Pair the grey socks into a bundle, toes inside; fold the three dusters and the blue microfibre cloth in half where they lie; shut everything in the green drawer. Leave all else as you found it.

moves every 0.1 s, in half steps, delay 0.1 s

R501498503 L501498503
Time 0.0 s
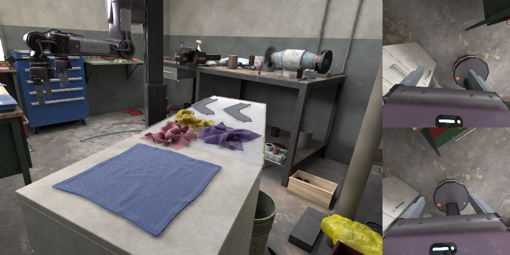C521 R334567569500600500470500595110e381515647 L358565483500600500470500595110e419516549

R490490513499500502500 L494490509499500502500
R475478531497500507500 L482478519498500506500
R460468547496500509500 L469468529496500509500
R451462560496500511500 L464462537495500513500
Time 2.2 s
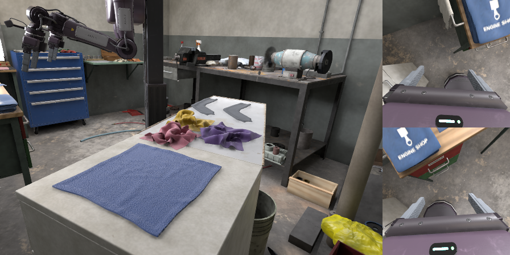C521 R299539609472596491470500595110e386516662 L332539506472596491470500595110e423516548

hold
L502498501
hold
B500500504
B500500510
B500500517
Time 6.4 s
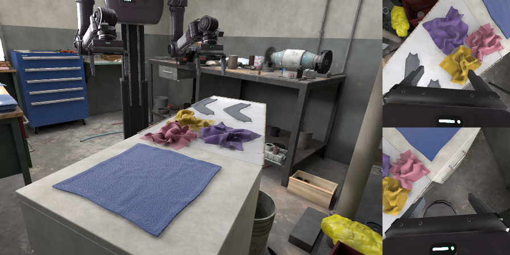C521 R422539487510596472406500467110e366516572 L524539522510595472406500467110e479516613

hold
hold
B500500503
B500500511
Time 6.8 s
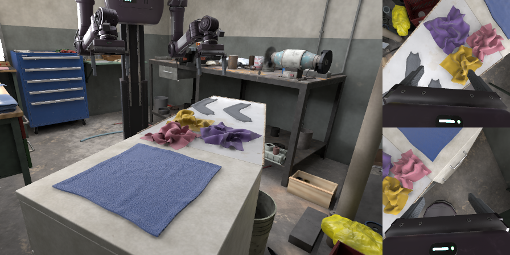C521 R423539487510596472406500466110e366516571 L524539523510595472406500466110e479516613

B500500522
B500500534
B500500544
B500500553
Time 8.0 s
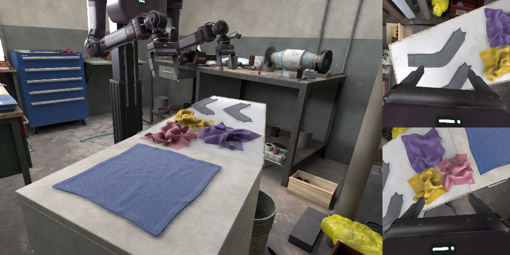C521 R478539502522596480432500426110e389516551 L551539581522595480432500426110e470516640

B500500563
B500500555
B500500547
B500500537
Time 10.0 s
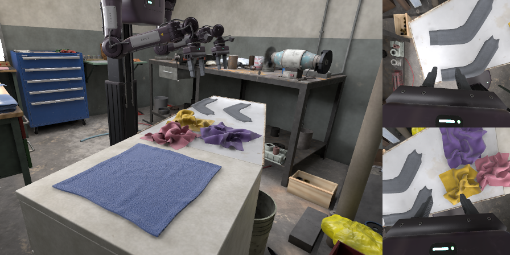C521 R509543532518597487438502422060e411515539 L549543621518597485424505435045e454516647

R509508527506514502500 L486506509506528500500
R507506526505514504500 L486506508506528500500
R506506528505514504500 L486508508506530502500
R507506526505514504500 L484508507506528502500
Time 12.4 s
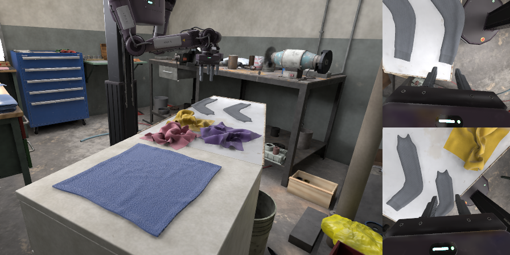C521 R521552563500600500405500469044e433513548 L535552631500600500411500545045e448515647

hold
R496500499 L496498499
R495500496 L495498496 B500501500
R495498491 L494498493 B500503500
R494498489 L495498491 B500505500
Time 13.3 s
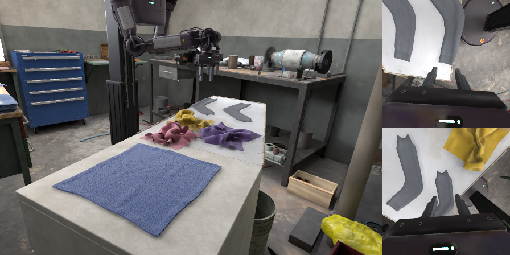C521 R521552563500600500405500469044e433513550 L535552631500600500410500544045e448515651

R487498478 L489498479 B500511500
R486498475 L488498476 B500512500
R486500475 L486498475 B500514500
R486500475 L484500474 B500515500
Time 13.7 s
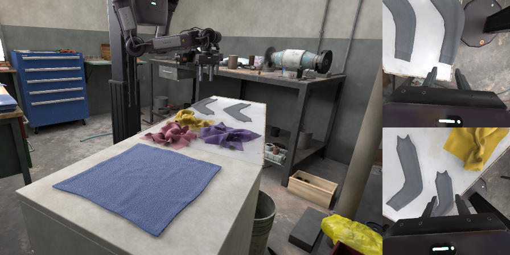C521 R520552562500600500405500469044e432514553 L535552631500600500410500544045e450515656

R484498474 L484500474 B500515500
R483498472 L485498473 B500515500
R484498470 L484498470 B500516500
R484500470 L484498470 B500516500
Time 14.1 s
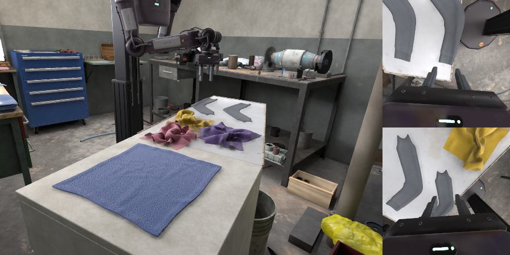C521 R520552562500600500405500469044e432514558 L535552631500600500410500544045e452515664

R484498470 L484500470 B500516500
R484498470 L484500470 B500516500
R484500470 L483498472 B500516501
R485500473 L485498473 B500516501
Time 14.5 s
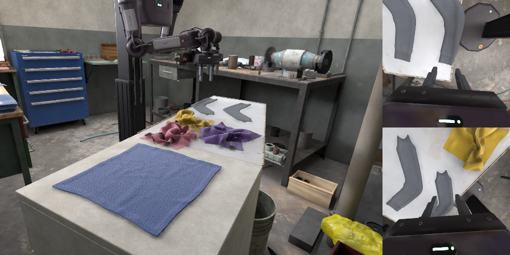C521 R520552562500600500405500469044e432515563 L535552630500600500410500544045e456515672

R484498474 L485498473 B500516500
R484498474 L485498473 B500515499
R486500475 L486500475 B500513500
R488500476 L487500478 B500512500
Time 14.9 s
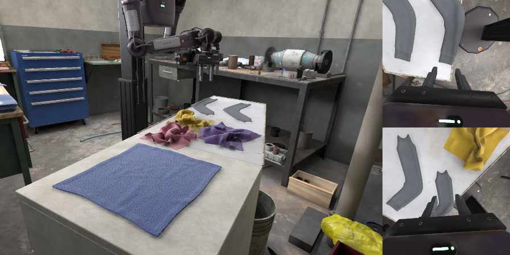C521 R521552563500600500405500469044e432515569 L535552631500600500410500544045e460515679

R487498478 L487498478 B500512500
R488498480 L488498480 B500511500
R489500485 L489500485 B500509500
R490500487 L492500488 B500508500
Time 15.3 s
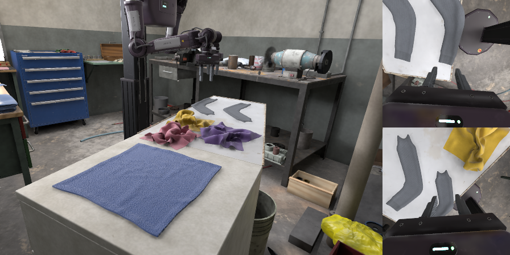C521 R521552562500600500405500469044e433515573 L535552631500600500410500544045e464515684

R492498488 L492498488 B500507500
R495498490 L493498491 B500505500
R496500494 L496498494 B500503500
hold
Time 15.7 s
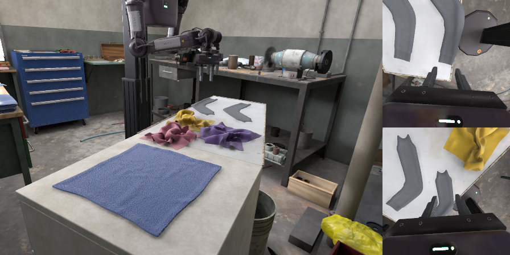C521 R521552563500600500405500469044e433516576 L535552631500600500410500544045e466515686

R496498499 L497498497
hold
hold
hold
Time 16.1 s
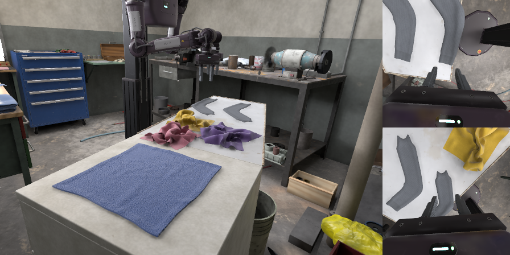C521 R520552562500600500405500469044e433516576 L535552630500600500410500544045e466515687

hold
R497502501 L497502501
R497510501e502512501 L497510501e503512499
R497524501e504526500 L497524501e503528497
R499538502e504538500 L500538500e503538497
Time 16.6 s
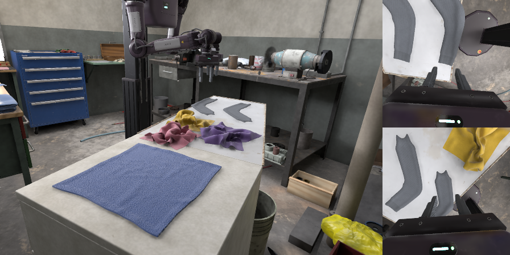C521 R520554562500600500405500469044e433516576 L535554631500600500410500544045e466516687

R500546500e502540501 L500548500e503540499
R500546500e501540503 L497546501e502540501
R497544501e501540503 L497544501e500540500
R497540501e502540501 L497540501e501540498
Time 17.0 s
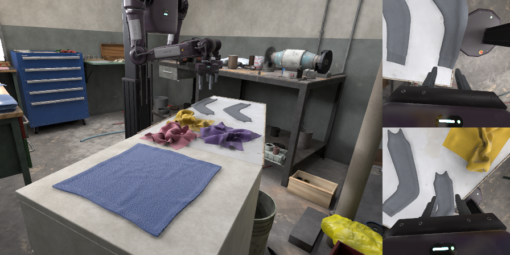C521 R521564562500600500405500469044e433525576 L535564630500600500410500544045e466524687

R497538501e503540499 L497538501e503540497
R498536499e503540499 L497536501e503540497
R498536499e503540499 L500536500e503540497
R499538502e502540501 L500538500e503540497
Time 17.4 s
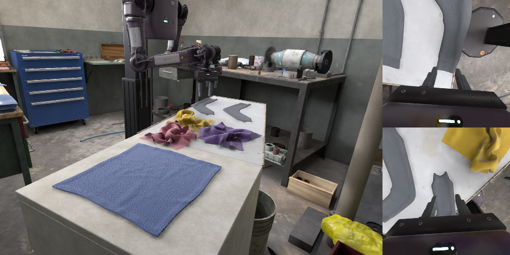C521 R520573562500600500405500469044e433534576 L535573630500600500410500544045e466533687

R499536502e502540501 L497538501e501540498
R497536501e502540501 L497538501e501540498
R497534501e503540499 L497534501e501540496
R497528501e505540498 L497526501e502542494
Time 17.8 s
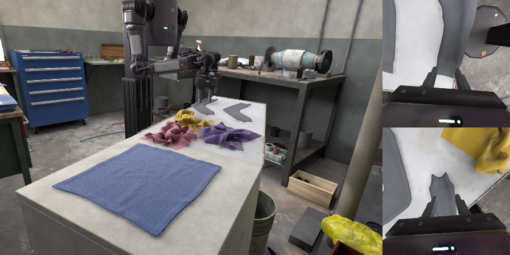C521 R520582562500600500405500469044e433543576 L535582630500600500410500544045e466542687

Re505524498 L498512499e504526495
R498502499 L500502500
hold
hold
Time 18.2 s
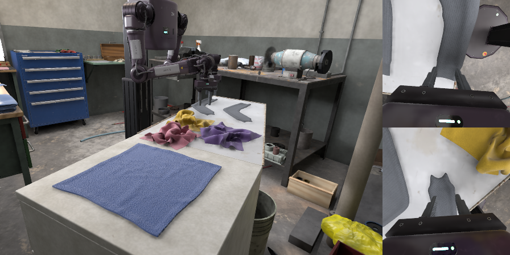C521 R520584562500600500405500469044e433548576 L535584630500600500410500544045e466548686

R499500502
R500500500500500500493 L497500501500500500493
R506506496 L500508506500504500500
R514518491 L502518516500508500500
R519522490 L505522519500510500500
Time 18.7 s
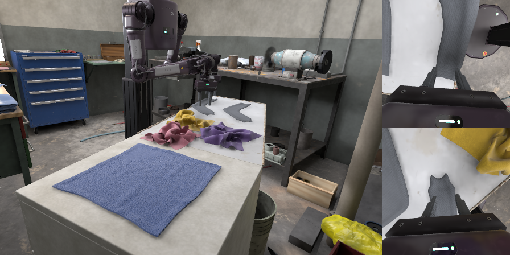C521 R521585562500600500405500469044e434548576 L535585631500600500411500546045e466548687

R519522490 L505522519500512500500
R514520491500502500500 L503522514500512500500
R509518495 L500518511500510500500
R503516499 L498514506501508498500
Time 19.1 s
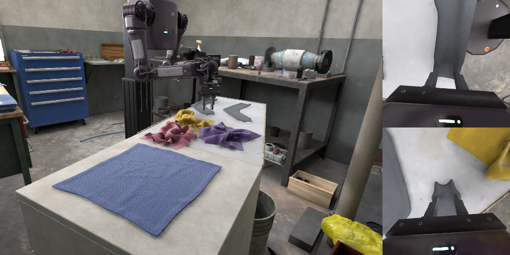C521 R525590559500600500405500470037e438548577 L536590635500600500415500553038e464547687

R500512500 L499514502
R498512499 L499514502
R498512499 L500512500
R497510501 L498508499
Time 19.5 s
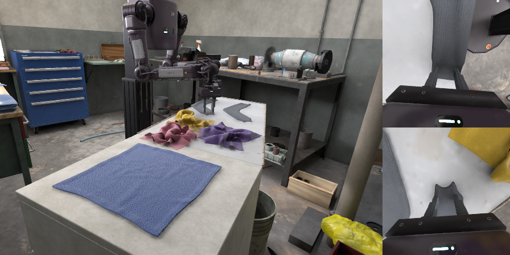C521 R526594559500600500405500470037e438548577 L536594635500600500417500556038e464547689

R497508501 L496508500
hold
hold
hold
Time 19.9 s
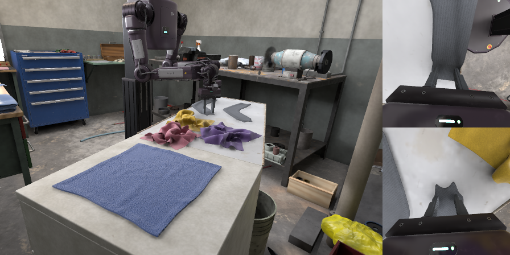C521 R526594559500600500405500470037e438547577 L537594635501600500417501556038e464547689

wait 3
R497506501500500500497 L497506501499500502497
R497504501
L497504501
hold
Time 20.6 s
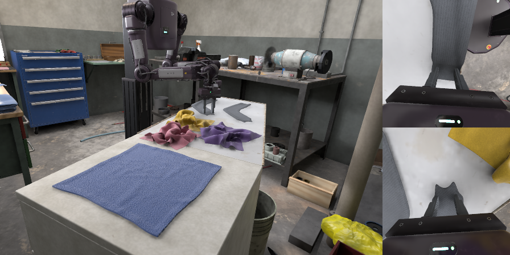C521 R526594559500600500405500470037e438548577 L537594635500600500417500556035e464547688

L497504501500500500497
R497504501500500500497
L497504501500500500497
R496504500500500500497
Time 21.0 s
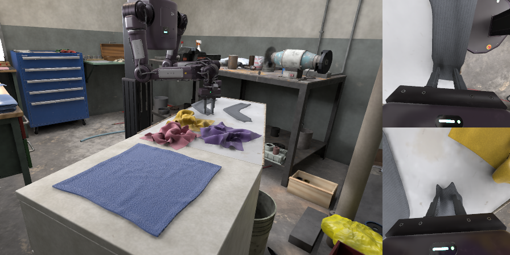C521 R526594559500600500405500470032e438548577 L537594635500600500417500556030e464547688

L497504501500500500497
R497504501500500500497
L497504501500500500497
R497504501500500500497
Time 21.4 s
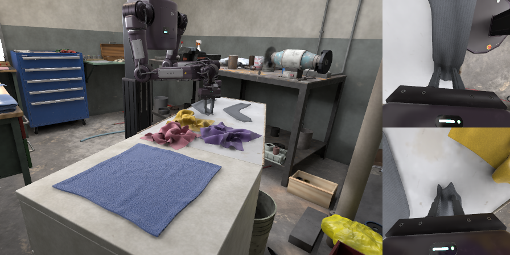C521 R526594559500600500405500470026e438548577 L537594635500600500417500556024e464547688

L497504501502500501497
R497504501500500500497
L497504501500500500497
R497504501500500500497
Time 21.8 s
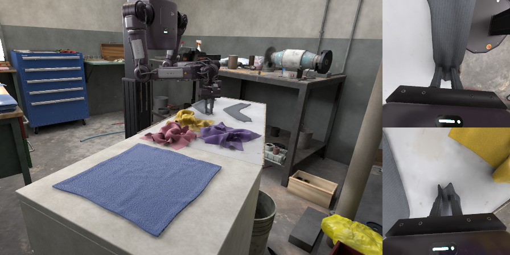C521 R526594559500600500405500470021e438548577 L537594635500600500417500556019e464547688

L497504501500500500497
R497504501499500502497
L497504501500500500497
R496504499500500500497
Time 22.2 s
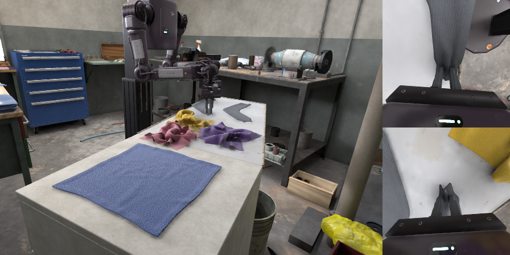C521 R526594559500600499405500470015e438548577 L536594635501600500417501556013e464547688

L497504501500498500497
R497504501500500500497
L497504501502500501497
R497504501500500500497
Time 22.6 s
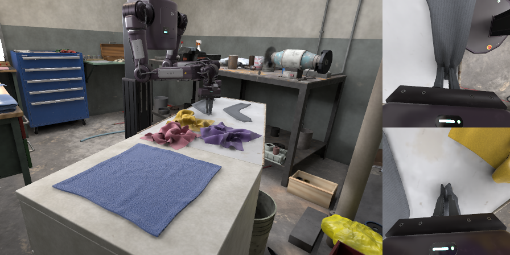C521 R526594559500600500405500470009e438548577 L536594635501600500417501556007e464547689

L497504501499500502497
R496504500502500501497
L497504501500500500500
hold
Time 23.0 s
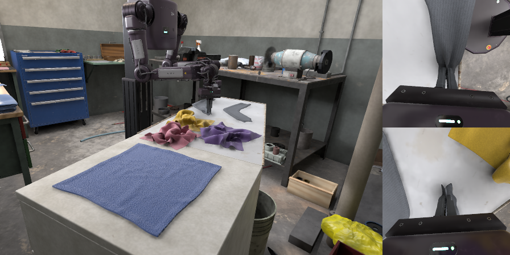C521 R526594559500600500405501470003e438548578 L536594635500600500417500556004e464547688

R497500501498500499500 L497502501
R498484499498500495500 L500484500500500494504
R499466497498502488504 L501466498499502487500
R501456498498502484500 L501456498496502483500
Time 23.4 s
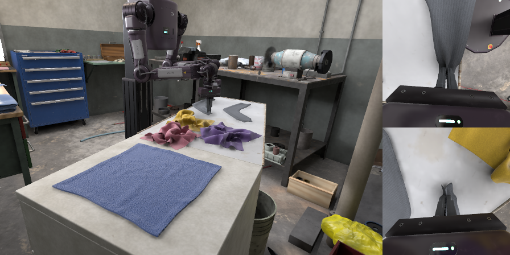C521 R526592559503600499405503470003e437548577 L537592635504600500417503556004e464547689

R501454498496502483500 L503456497496502483500
R504458495496502483500 L507458494498502484500
R507462494498500484500 L509460493498502484500
R507466492498500484500 L512464492497500486500
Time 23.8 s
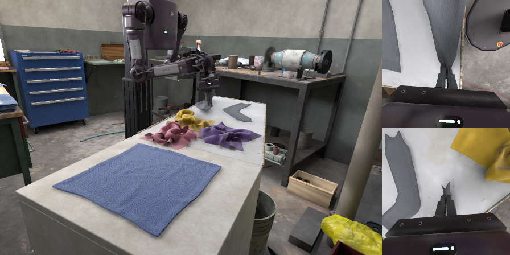C521 R527582558516599496405514471003e433548577 L538582634516599497419515557004e465546696

R507466492498502484500 L512468492495500485500
R507470492497502486500 L512470492497502486500
R510472491498502488500 L513474490498502488500
R513474488499502491500 L518474488499502491500
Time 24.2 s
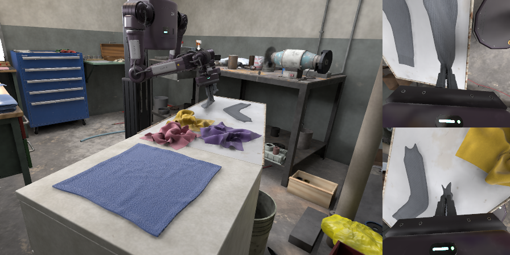C521 R529576556526596494407524471003e430548579 L541576632526596494422525557004e470546702

R516474487499502491500 L521474485499502491500
R519476484499502491500 L522476483499502491500
R520476482499502491500 L524476482499502491500
R523476481497502490500 L530476479497502490500
